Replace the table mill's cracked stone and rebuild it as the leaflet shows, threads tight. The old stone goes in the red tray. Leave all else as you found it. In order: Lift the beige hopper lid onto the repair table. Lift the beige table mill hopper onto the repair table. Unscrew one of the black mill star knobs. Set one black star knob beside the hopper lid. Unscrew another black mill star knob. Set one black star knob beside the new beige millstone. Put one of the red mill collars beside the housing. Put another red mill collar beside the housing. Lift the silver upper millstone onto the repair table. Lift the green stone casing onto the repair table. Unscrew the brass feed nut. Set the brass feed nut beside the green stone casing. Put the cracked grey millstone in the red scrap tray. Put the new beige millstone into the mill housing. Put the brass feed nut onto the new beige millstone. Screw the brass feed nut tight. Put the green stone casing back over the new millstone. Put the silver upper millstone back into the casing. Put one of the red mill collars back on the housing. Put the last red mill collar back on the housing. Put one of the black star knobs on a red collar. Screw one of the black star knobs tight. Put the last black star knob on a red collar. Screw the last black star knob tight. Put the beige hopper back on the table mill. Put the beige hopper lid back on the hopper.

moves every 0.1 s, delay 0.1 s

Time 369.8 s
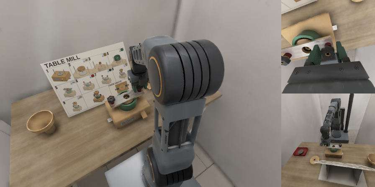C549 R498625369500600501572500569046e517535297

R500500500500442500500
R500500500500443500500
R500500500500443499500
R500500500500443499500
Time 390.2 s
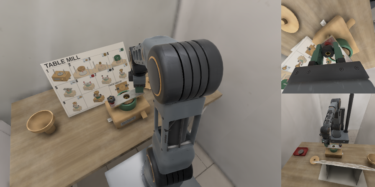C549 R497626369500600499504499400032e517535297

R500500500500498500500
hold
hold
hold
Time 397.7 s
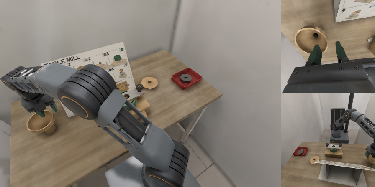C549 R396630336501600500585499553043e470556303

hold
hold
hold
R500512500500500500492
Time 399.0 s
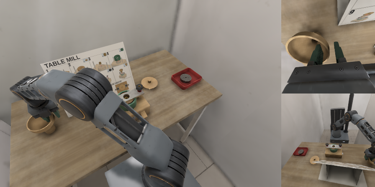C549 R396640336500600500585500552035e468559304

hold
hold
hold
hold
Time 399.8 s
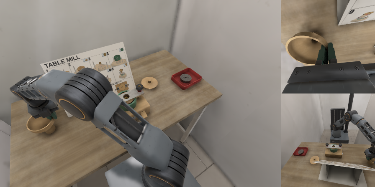C549 R396640336500600500586500552006e468559304

R505482501
R518473505
R532468510
R545468513
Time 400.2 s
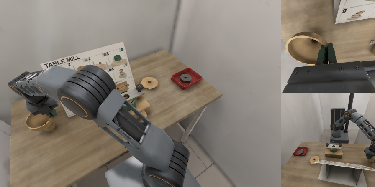C549 R402632338500600500586500552006e476552303

R551470514
R553472515
R554472516
R554472516
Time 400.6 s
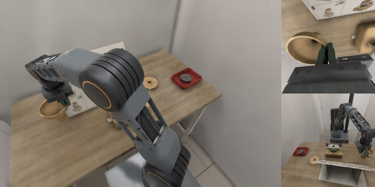C549 R423619344500600500586500552006e493541300

R554472516
R554472515
R554472515
R554472516
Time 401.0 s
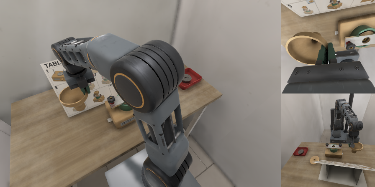C549 R447606351499600500585500552006e508536294

R554472516
R554472516
R554472515
R553473516
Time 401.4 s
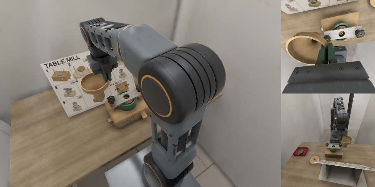C549 R470594359499600500585501552006e517534287

R552477515
R543496513
R531517509
R516532506
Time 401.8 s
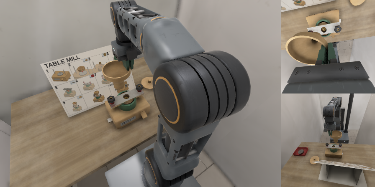C549 R490589365499600500586501552006e519534285

R505536502
R500531500
R500522500
R500511500
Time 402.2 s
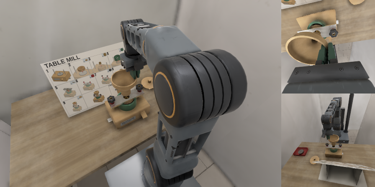C549 R493603365500600500586500552006e519534287

hold
hold
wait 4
R500501500
R500504501
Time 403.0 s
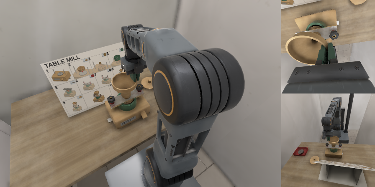C549 R493605365500600500586500552006e519534288

R500504501
R500503501
hold
R500501500
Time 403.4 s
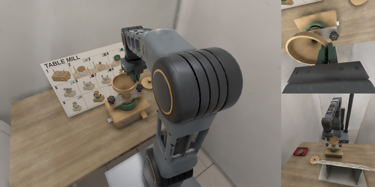C549 R493607366500600500586500552006e518534288

R500502499
R500502499
R500502500
R500504501
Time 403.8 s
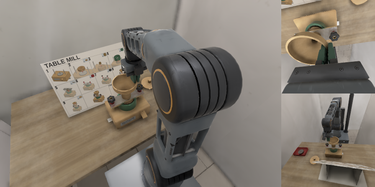C549 R493607366500600500586500552006e518534288

R500504500
R500502500
hold
hold
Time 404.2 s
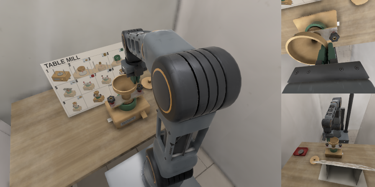C549 R493609366500600500586500552006e518534289

R500500500
hold
hold
hold
R500500500500500500536
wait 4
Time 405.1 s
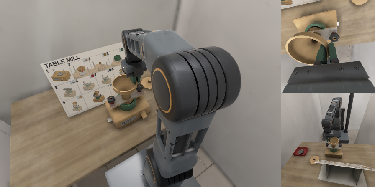C549 R493609366500600500586500552020e518534289

hold
hold
hold
R500496500
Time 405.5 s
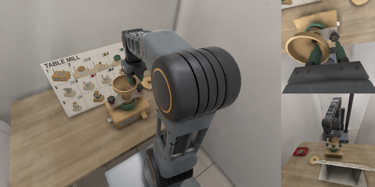C549 R493609366500600500586500552042e518534289

R500488500
R500477501
R502467505
R506472513
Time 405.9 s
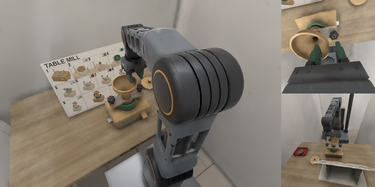C549 R493601366500600500586500552042e519534287

R512500527
R516527537
R517539540
R517541539
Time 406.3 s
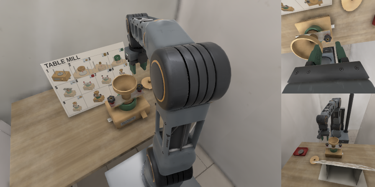C549 R499606381499600500586501552042e517536300

R517542538
R517543539
R517542538
R517542538
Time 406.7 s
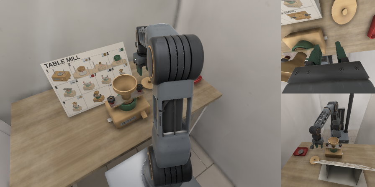C549 R506624397499600499586501552042e516544319

R517542538
R516541535
R512540527
R508535517
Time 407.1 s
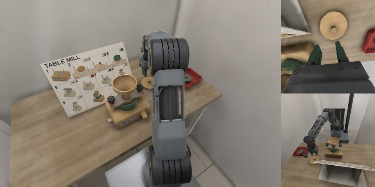C549 R512639411499600499586501552042e518556335

R504527509
R502518504
R501509501
hold
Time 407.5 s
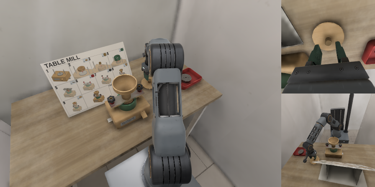C549 R513649414499600500586501552042e518560340

hold
hold
hold
R500511500
R500522500
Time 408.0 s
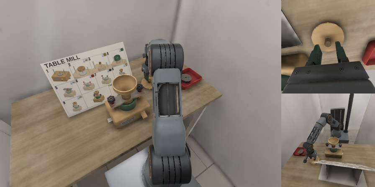C549 R513651415499600500586500552042e518561340

R500523500
R500516500
R500509500
hold
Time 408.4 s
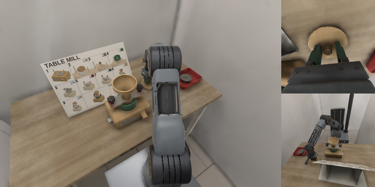C549 R513659414500600500586500552042e518564343

hold
hold
R500500500499500499460
R500500500499500499460
R499500500500500500460
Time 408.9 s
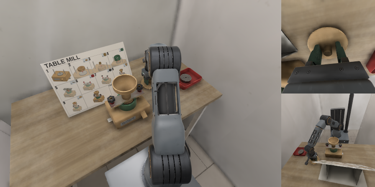C549 R513659415500600499586500552042e518564343

hold
R500500499500500500462
hold
hold
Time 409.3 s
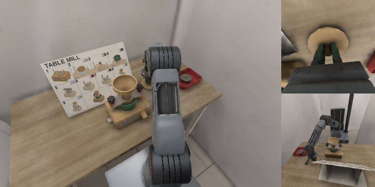C549 R513659414500600500586500552021e518564343

hold
R500495500
R500486500
R500473501
R500460500
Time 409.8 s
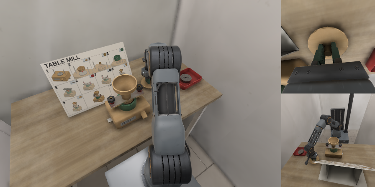C549 R513653414500600500586500552021e518562341

R500453500
R500450500
R500450500
R500450500
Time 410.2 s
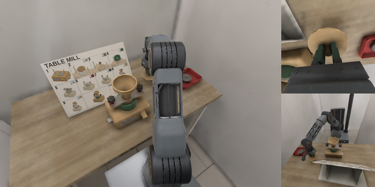C549 R513634414500600500586500552021e518555334

R500451499
R499451497
R493455487
R483462472
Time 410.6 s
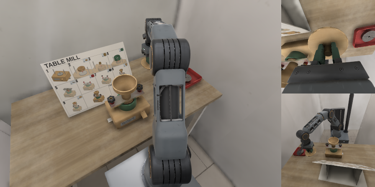C549 R513613413500600500586500552021e518550328

R475471459
R471480451
R469485448
R469486447
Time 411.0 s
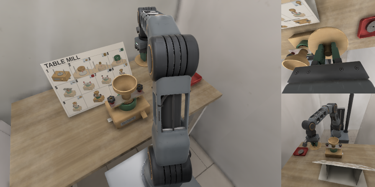C549 R502601395500600500586500552021e516539309

R469486446
R469487447
R470491450
R473497455
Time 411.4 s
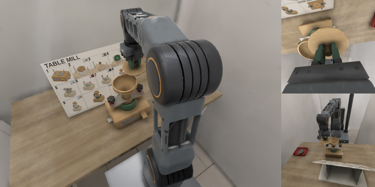C549 R487595369501600500586499552021e517534290

R480505466
R489514482
R496515494
hold
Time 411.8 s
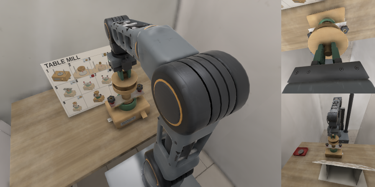C549 R482599359501600499586500552021e519533285

hold
R500500500
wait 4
R500501500
R500503500
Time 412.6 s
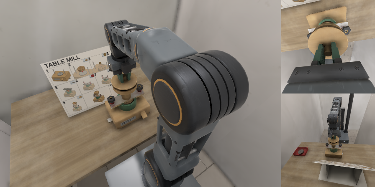C549 R482600359500600499586500552021e519534285

R500504501
R500503501
R500502500
R500502500
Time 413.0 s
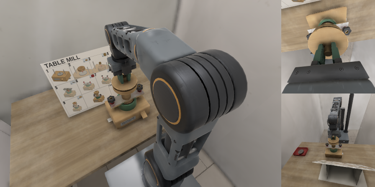C549 R482601359500600499586500552021e519534285

R500503500
R500504500
R500503500
hold
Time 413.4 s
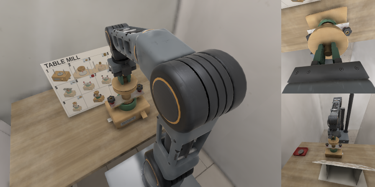C549 R482603359500600499586500552021e518534286

hold
R500501500500500500529
hold
hold
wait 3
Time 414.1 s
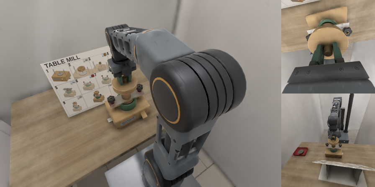C549 R482603359500600499586500552037e518534286

hold
hold
R500493500
R500482500
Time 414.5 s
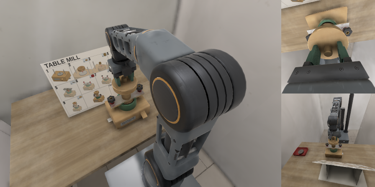C549 R482603359500600499586500552050e519534285

R501473498
R503469495
R507471488
R514479477
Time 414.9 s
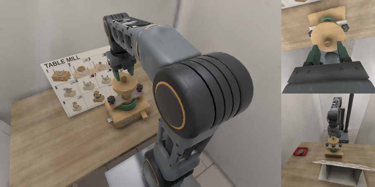C549 R483591358500600500586500552050e521533281

R518485469
R520488467
R519489468
R518489469
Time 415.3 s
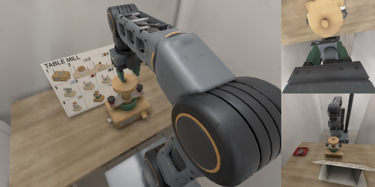C549 R491584345500600500586500552050e528535266

R516491473
R512494479
R507496488
R503498495
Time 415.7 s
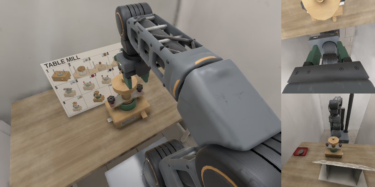C549 R497580334500600500586500552050e531538257

hold
hold
hold
hold
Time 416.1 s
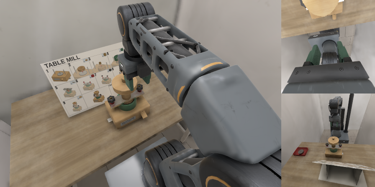C549 R497580333500600499586500552050e532538257

hold
hold
hold
hold
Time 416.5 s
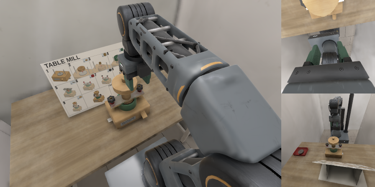C549 R497580333500600499586500552050e532538257

hold
hold
hold
hold
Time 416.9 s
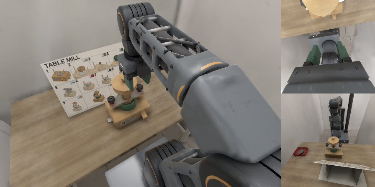C549 R497580333500600499586500552050e532538257

done
